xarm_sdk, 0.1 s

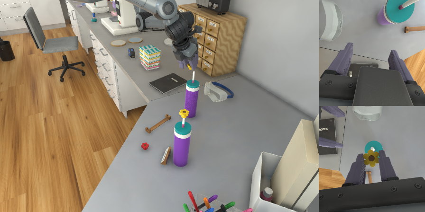R 638 -97 1130, 11 48 -87, 97 -23 0, 30. L 576 19 1069, 24 -12 -96, -45 -89 0, 76. Base. Camera 996 -902 1567, -43 67 -61, 84 54 -1
right.set_servo_cartesian([638.0, -97.5, 1130.4, 179.9, -29.8, 76.9])
right.set_gripper_position(269)
left.set_servo_cartesian([576.4, 19.2, 1069.2, -179.9, -15.2, -27.0])
left.set_gripper_position(683)
base.move(0.0, 0.0, 0.0)

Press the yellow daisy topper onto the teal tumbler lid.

right.set_servo_cartesian([637.7, -98.6, 1123.8, 179.9, -30.1, 76.8])
right.set_gripper_position(0)
left.set_servo_cartesian([575.5, 18.3, 1068.7, -179.9, -15.2, -27.0])
base.move(0.0, 0.1, 0.0)
